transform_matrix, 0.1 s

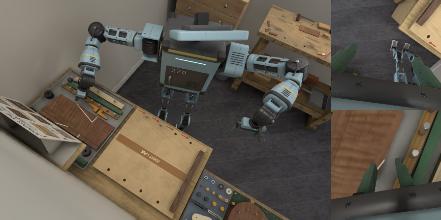R 290 -680 96, 14 -51 -85, -97 -23 -2, 36. L 415 351 321, 0 0 -100, 0 -100 0, 110. Base. Camera 891 -70 1267, -48 -1 -88, -18 98 9
right matrix: 0.189 -0.973 0.136 0.290 -0.829 -0.232 -0.509 -0.680 0.527 -0.017 -0.850 0.096; gripper: 0.036
left matrix: 1.000 0.001 0.001 0.415 0.001 -1.000 -0.001 0.351 0.001 0.001 -1.000 0.321; gripper: 0.110
base: 0.000 0.000 0.000

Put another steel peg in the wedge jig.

right matrix: 0.243 -0.955 0.170 0.257 -0.808 -0.296 -0.509 -0.731 0.537 -0.014 -0.844 0.094
left matrix: 1.000 0.001 0.001 0.415 0.001 -1.000 0.000 0.351 0.001 0.000 -1.000 0.321
